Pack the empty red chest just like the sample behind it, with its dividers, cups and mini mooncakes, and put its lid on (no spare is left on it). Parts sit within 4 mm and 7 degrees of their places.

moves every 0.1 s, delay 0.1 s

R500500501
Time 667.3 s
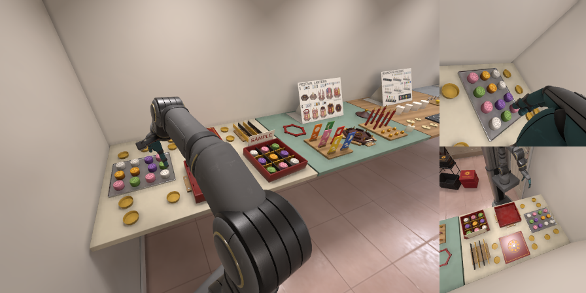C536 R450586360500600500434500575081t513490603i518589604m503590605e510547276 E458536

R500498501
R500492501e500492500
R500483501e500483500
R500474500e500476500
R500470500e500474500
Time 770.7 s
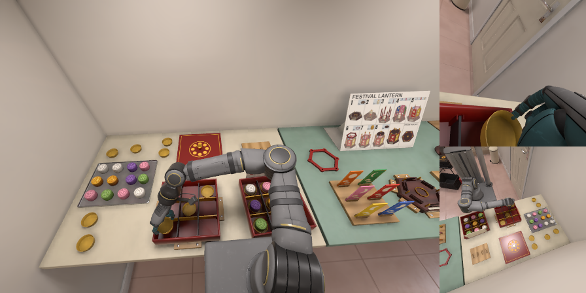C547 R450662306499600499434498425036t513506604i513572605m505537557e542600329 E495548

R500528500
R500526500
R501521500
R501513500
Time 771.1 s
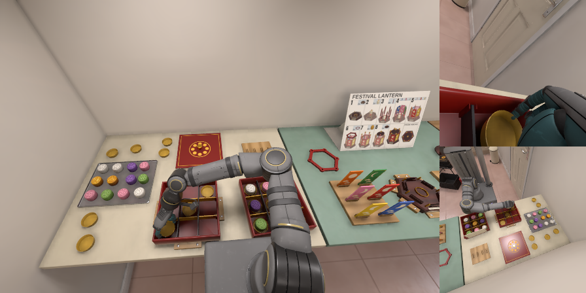C547 R450671306499600498434498425036t513506604i513572605m505537557e541604329 E495548

hold
hold
hold
Rt501505500i500495500m500500499
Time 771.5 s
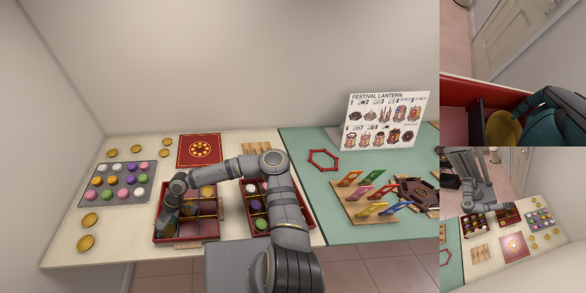C547 R450674306499600498434498425036t513506604i513572605m505537557e540605329 E495548

hold
Rt501503500i500498500
Rt499500500i501500500m500500501
Rt499499500i500501500m500500501
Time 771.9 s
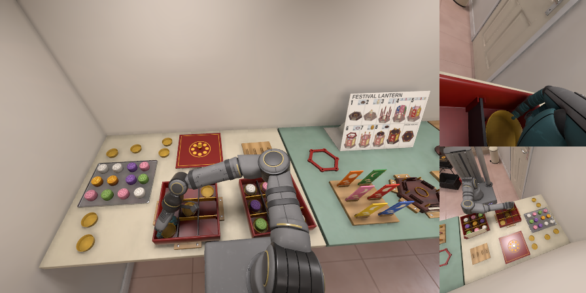C547 R450674306499600499434498425036t513506604i513572605m505537556e540605329 E495548

Rt499498500i500502500
R501492500t500497500i500502500
R501479500i500502500
R499464500m500500502
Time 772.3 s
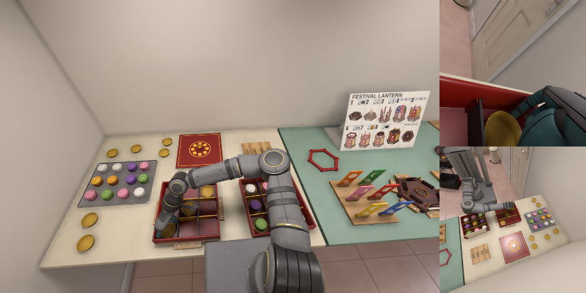C547 R450673306499600499434498425039t512504604i513574605m505537557e541605329 E495548

R496452500500501500500m500500504e503479497
R484451498500506500500m500500504e494479497
R468460495500512500500t500501500m500500503
R452473492500518500500t500501500m500500502
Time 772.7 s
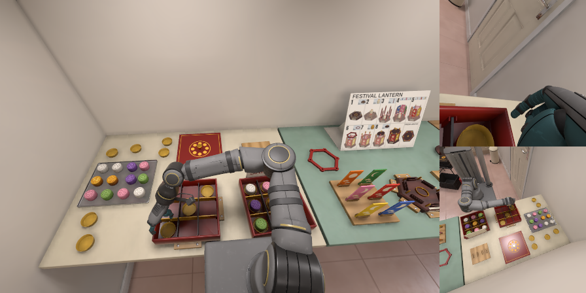C547 R446658306499600499431499428041t513502604i513575605m505537560e541598329 E495548

R444483492500521500500
R441490491500522500500
R440494491500522501500m500500501
R440498491500522501500e449485482
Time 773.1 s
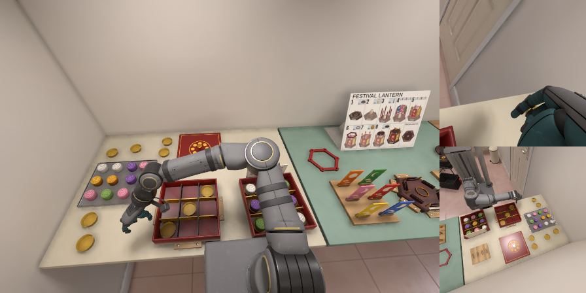C547 R425652303500600499414499449040t513503604i513575605m505537562e523589325 E495548

R440500492501522501500e448488478
R441502492501523501500e447491474
R441504492501523501500
R441507492501523501500
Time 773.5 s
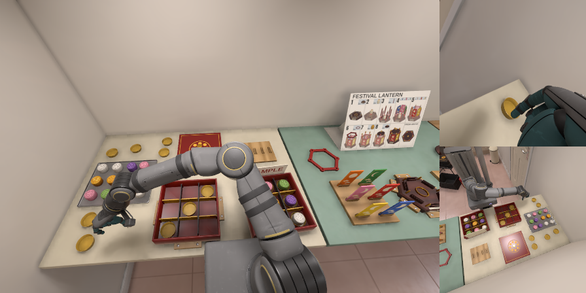C547 R407652300500600499405500470040t513503604i513575605m505537563e510586320 E495548

R440510492501523500500
R441515493501522500500
R443522493501521501500
R453527494501518501500
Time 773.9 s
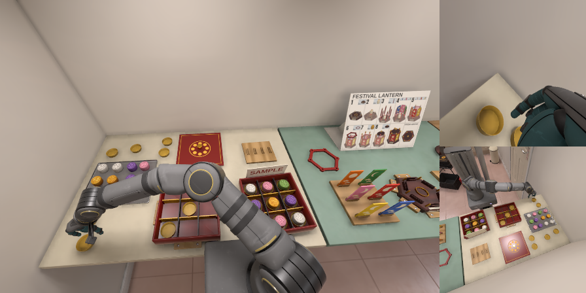C547 R387656298501600499400501496040t513503604i513575605m505537563e491588307 E495548

R466530495501513501500
R481526498502508501500
R492517500
hold
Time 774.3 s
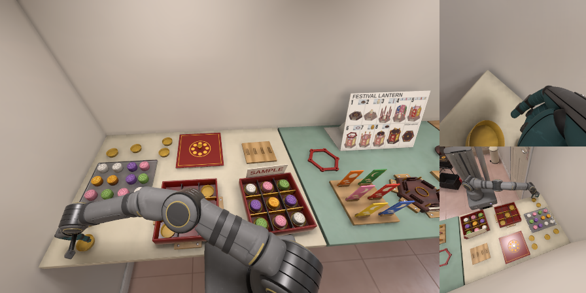C547 R376665296500600499401500510040t513503604i513575605m505537563e479599295 E495548

R500502501
hold
hold
R502511501499501500500t500497500i500503500
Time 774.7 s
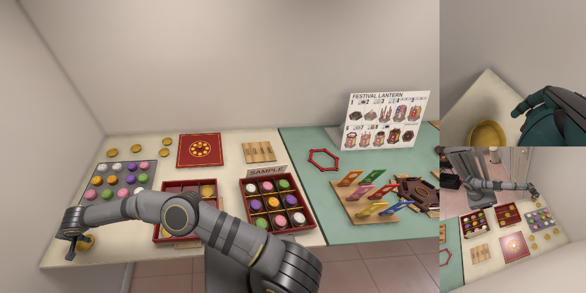C547 R375666296500600501401500511040t513503604i513575605m505537563e478601294 E495548

R502521501t500495500i500505500
R502525501
R501521501
R501514501
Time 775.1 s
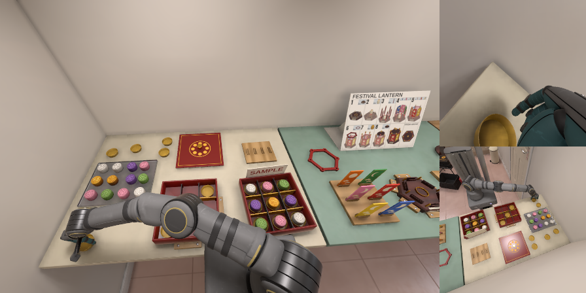C547 R375673296500600500401500512047t513499604i513580605m505537563e478604293 E495548

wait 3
R501499500
hold
hold
Rt500504500i500497500
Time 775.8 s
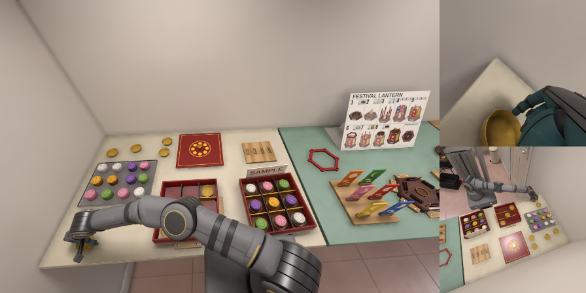C547 R375676296500600500401500512048t513498604i513580605m505537563e477606293 E495548

Rt500506500i500495500
hold
Rt500505500i500495500
Rt500501500i500499500
Rt500509500i500492500m500500499
Rt500501500i500498500m500499500
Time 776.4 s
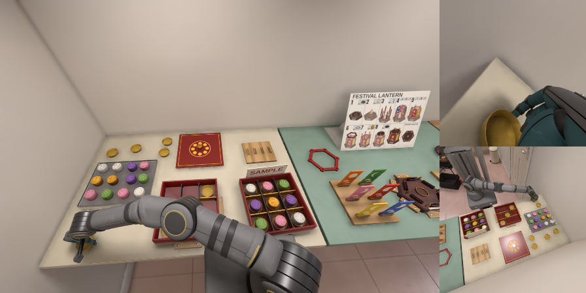C547 R375676296500600500401500512037t513506604i513573605m505537562e477606293 E495548

Rt500505500i500494500
Rt501510500i501489500m500500497
Rt501514499i501486499m500500497
R502497500t501512499i501489499
R504485501500499500500t500511499i500490499m500500497
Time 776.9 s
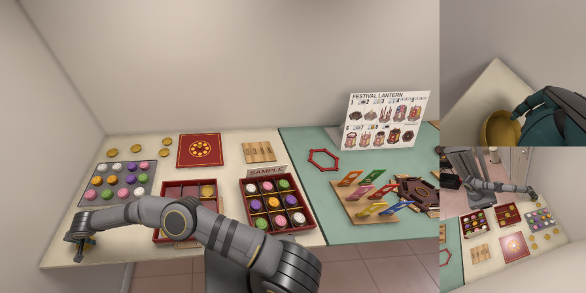C547 R375676296500600500401500512034t513507605i513570606m505536560e477606293 E495548

R508471502500498500500t500507500i500493500e508480513
R522461504500494500500t500505500i500495500m500500497
R538459505500489500500t500504500i500496500m500500498
R552464507500485500500t500503500i500497500
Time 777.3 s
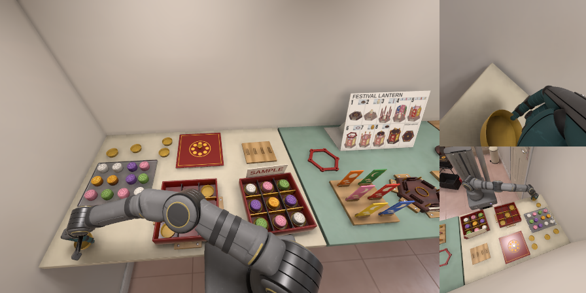C547 R378668297500600500400500509034t513507604i513571606m505536557e480600297 E495548

R561471508500482500500m500500501
R565479508499481500500e557473541
R567483508499480500500t500504500i500496500e560483539
R567487509499480500500t500505500i500495500e561493536
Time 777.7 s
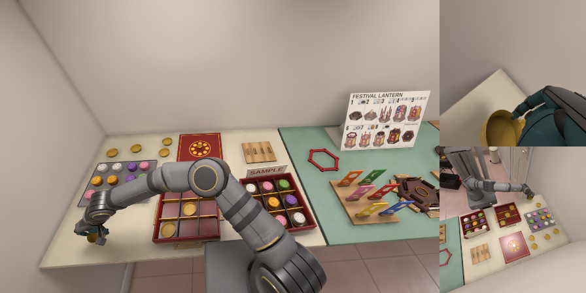C547 R396658299499600500400499490034t513507604i513571605m505536557e496585310 E495548

R568489509499480500500e563500532
R568492509499480500500m500500499e564508528
R568494509499480501500
R568497509499479501500
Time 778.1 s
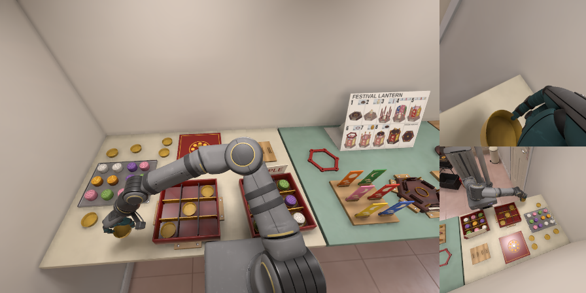C547 R419654302498600500405498468034t513507604i512571605m505536557e518583322 E495548

R568498509499479500500
R568501509499479500500
R567503509499480500500e560526503
R567507508499480500500
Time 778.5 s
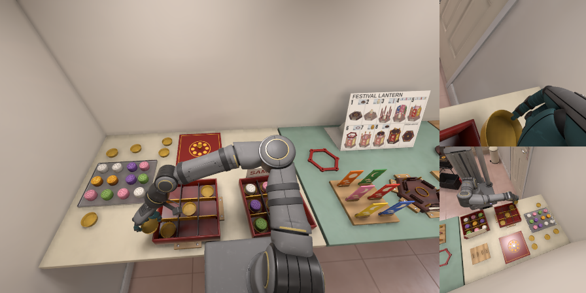C547 R444654305497600499417497444034t513507604i512571605m505536556e545591327 E495548

R564510508499481500500m500500501
R554515507499484500500
R540518505499487500500
R524514503
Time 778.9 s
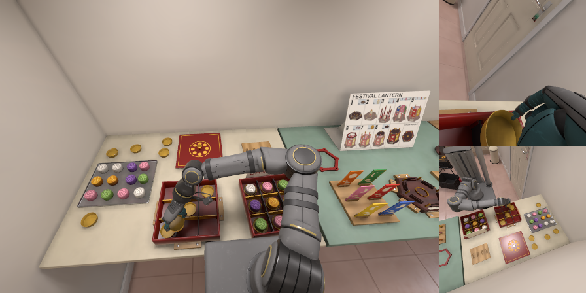C547 R463657307497600498429496430034t513507604i512571605m505536557e558597325 E495548

hold
hold
hold
R500500501
